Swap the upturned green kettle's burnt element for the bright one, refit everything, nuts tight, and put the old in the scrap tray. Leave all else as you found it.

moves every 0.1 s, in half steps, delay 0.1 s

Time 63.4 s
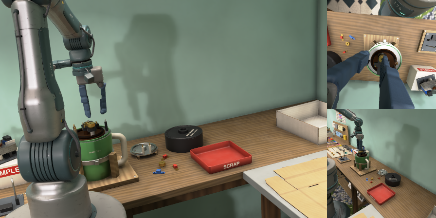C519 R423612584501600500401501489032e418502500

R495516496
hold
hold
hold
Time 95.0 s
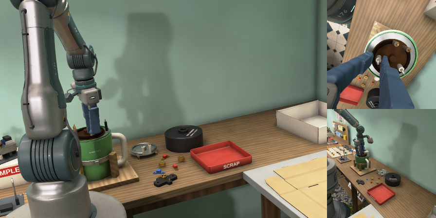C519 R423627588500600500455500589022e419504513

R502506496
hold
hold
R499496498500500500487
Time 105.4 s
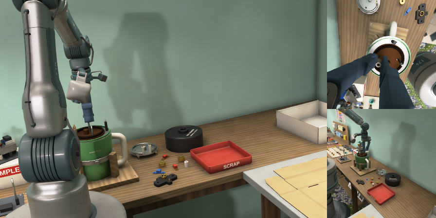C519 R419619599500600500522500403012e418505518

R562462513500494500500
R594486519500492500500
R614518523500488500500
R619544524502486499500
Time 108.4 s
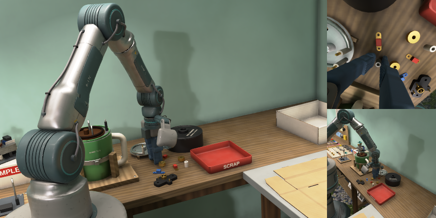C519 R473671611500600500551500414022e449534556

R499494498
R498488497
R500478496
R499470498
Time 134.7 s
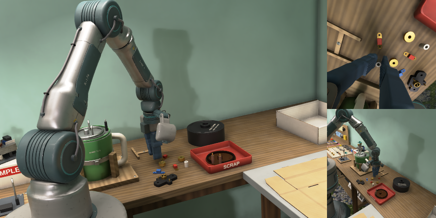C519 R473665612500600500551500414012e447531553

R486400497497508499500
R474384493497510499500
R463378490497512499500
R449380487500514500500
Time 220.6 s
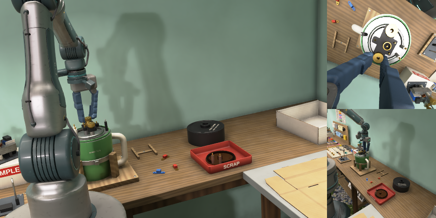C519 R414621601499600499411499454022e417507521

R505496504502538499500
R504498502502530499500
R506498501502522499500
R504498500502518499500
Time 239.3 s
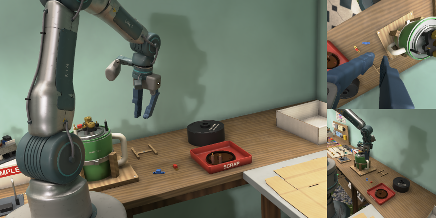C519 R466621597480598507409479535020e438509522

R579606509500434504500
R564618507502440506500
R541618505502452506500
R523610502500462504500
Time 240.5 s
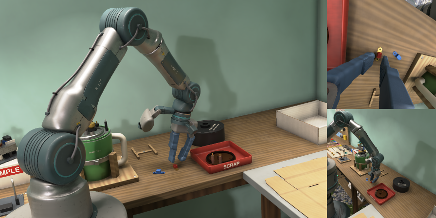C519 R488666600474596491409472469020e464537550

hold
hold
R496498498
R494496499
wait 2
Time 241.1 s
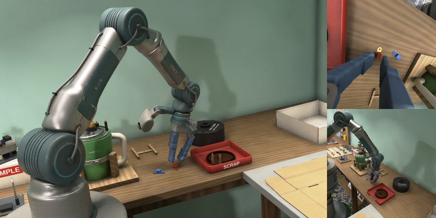C519 R487665600474596491409472469020e464537550

R499498498
hold
R496504498500498500500
R495514496
R493520497499498498500
R493522497
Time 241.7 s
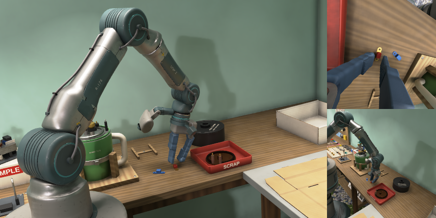C519 R487667600474596491409472468020e464538551

R496518498500498500500
R499512498
R502506499
hold
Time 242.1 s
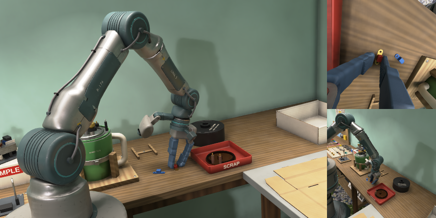C519 R487671600474596490410472467019e465540553

hold
R497500499500500500489
hold
hold
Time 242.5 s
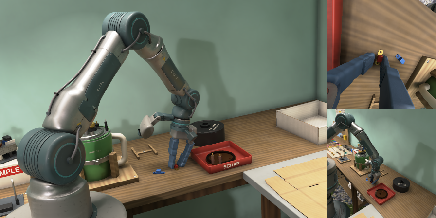C519 R487671600474596490410472467017e465540553

hold
hold
R498498497500500500497
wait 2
R499486498
R497472499
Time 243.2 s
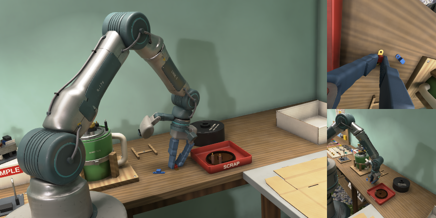C519 R487672600474596490410472467010e466541553

R497454499502496499500
R493440497502488499500
R488412496500478500500
R478390495498468501500
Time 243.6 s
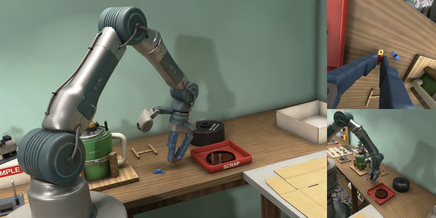C519 R487663600475596490411473464010e463536550

R461376494500456500500
R444374490500448500500
R426380488500440500500
R412390487498434501500
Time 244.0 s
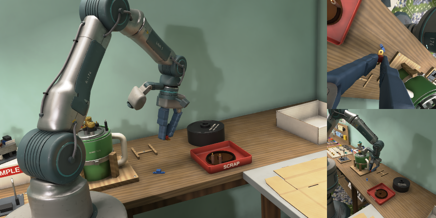C519 R479639598479596483425473439010e452524542

R397404487498430501500
R387418486498430501500
R379432484498430501500
R373444483498432501500
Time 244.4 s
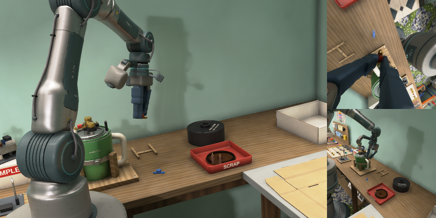C519 R459619596490596475463473411010e435513533

R367460484498436501500
R364474484498440501500
R366490485498448501500
R373506486499458503500
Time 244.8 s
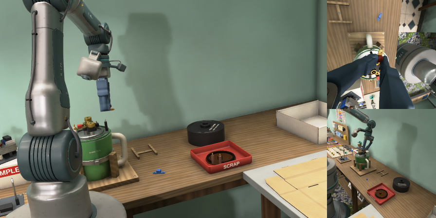C519 R432610593503596473508473404010e421508525

R400524487499470503500
R435534491499482503500
R468534494499492503500
R489524497
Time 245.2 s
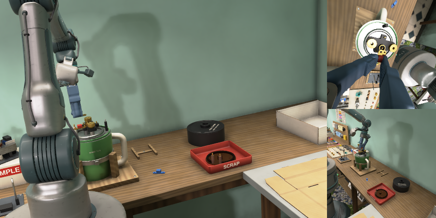C519 R411614590510596474530472409010e414508524

R501510497501500502500
hold
hold
hold
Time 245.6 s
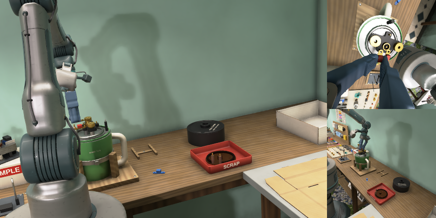C519 R410617590509596474532472409010e413508525

hold
hold
R502500499
R503500498
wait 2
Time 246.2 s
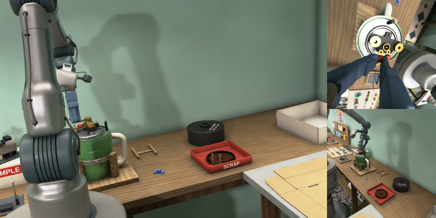C519 R410618590509596474532472409010e413508525

hold
hold
R498500497500502500500
R498504497
R501508497
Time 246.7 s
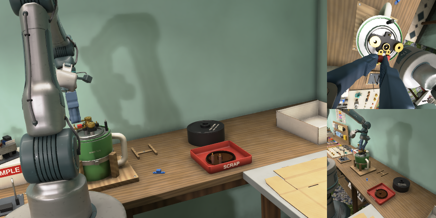C519 R410618590509596474531472409010e413508525

R501508497
R501508497
R501510497
R501498497
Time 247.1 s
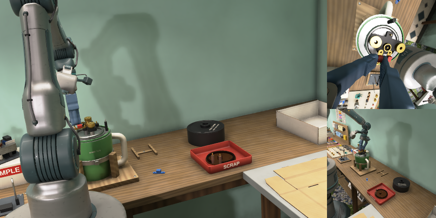C519 R409620590509596474531473409010e413508526

hold
hold
hold
hold
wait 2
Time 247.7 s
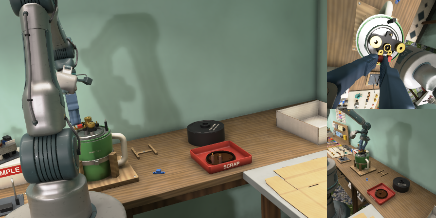C519 R410620590509596474531472409010e413508526

R501498497502500499500
R502496499
hold
R502498499
R501500497
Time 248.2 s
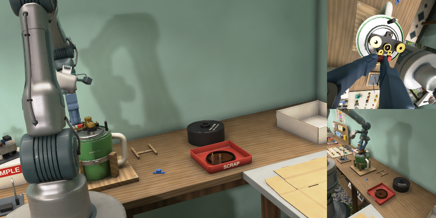C519 R410620590509596474531473409010e413508526

R500500496
hold
hold
R502500496
R503500498
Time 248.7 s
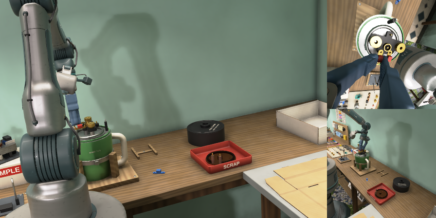C519 R410620590509596474531473409010e413508526

hold
R502500499
hold
R499500498
R500502496
R502504496
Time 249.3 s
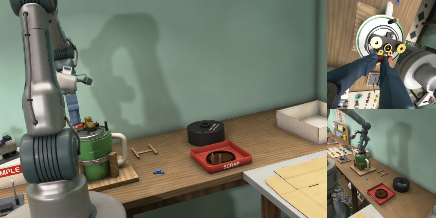C519 R410620590509596474531473409010e413509526

R502504496
R501504497
R501504497
hold
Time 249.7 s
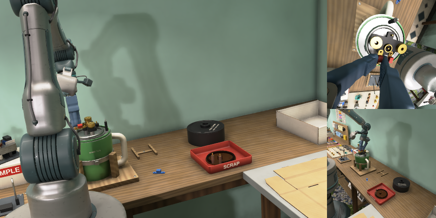C519 R410621590509596474531473409010e413509527

hold
hold
R501500497500500500509
R501498497
R502498496
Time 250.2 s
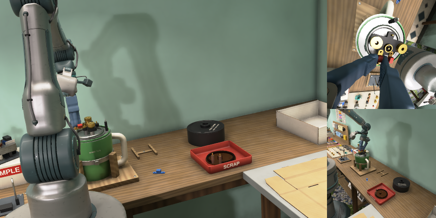C519 R410621590509596474531473409012e413509527

hold
R501494497
R499478503
R502462506
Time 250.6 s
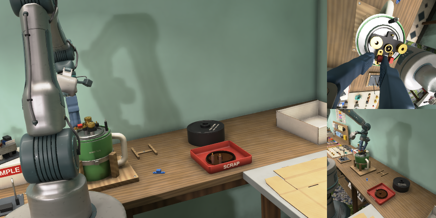C519 R410621590509596474531473409020e413509527

R520454506500502500500
R548456501500504500500
R582462498500510500500
R608468496500514500500
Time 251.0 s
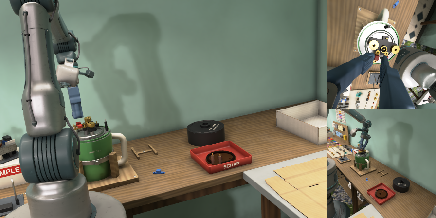C519 R414613591509596474530473408020e415508524

R625482497500516500500
R632496495502518499500
R630520496502522499500
R623538496502524499500
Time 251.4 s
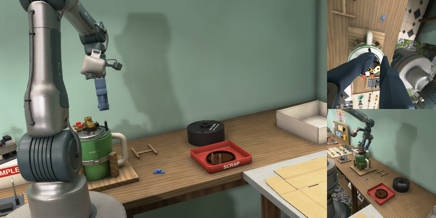C519 R438609591505596474519473406020e423507523

R611564496499524498500
R599582496499524498500
R582602498499522498500
R564614497501522497500
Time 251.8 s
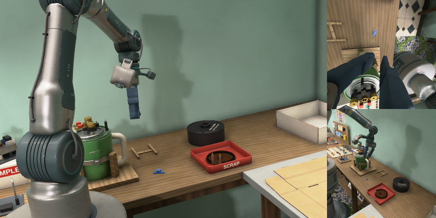C519 R462622591500596473502473404020e434512531

R546622497501520497500
R530624495501518497500
R515614498501514497500
R506594498502510499500
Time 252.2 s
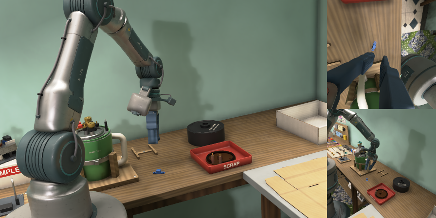C519 R474646591496596473488472405020e445522544

R502568499502506499500
R499546498
R497530499
R497520499500500500500
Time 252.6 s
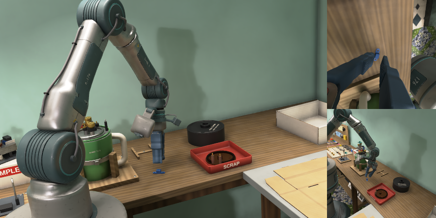C519 R475663591495596473483472405020e450530551

hold
R499500498
hold
hold
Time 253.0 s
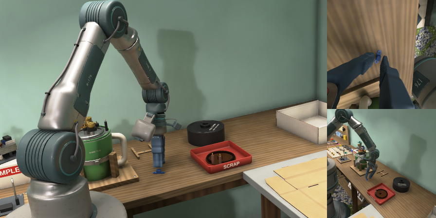C519 R475665591495596473483472406020e451531553

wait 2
R497498499
R494498499
hold
R497496499
hold
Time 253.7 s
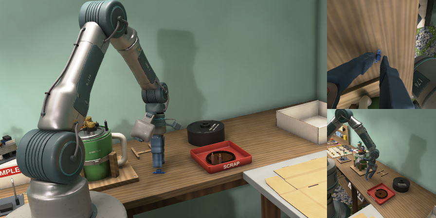C519 R474666591495596473483472405020e450531553

hold
R497508495500502500500
R497516492
R497522492501502497500
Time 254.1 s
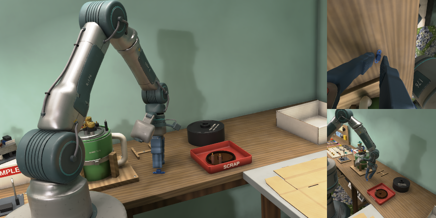C519 R474667590494596473482472406020e451532553

R497520492
R497516495
R498510501500500500500
R499504503
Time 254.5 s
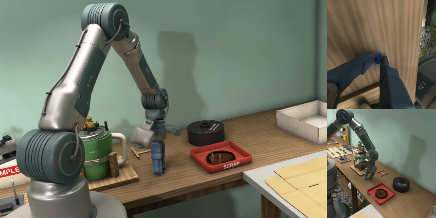C519 R474671589495596473481473406020e451533554

hold
hold
R499498498500500500489
hold
hold
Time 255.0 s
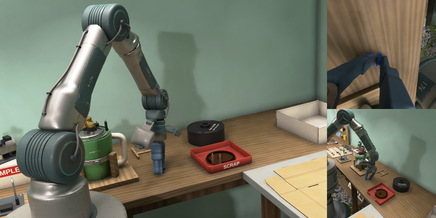C519 R474671590495596473481473406019e452534555

hold
hold
hold
R496498498500500500497
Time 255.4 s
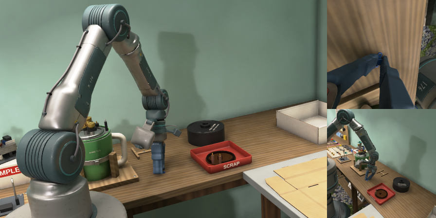C519 R474671590495596473481472406010e452534555

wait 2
R499498498
hold
R499492498
R499480498
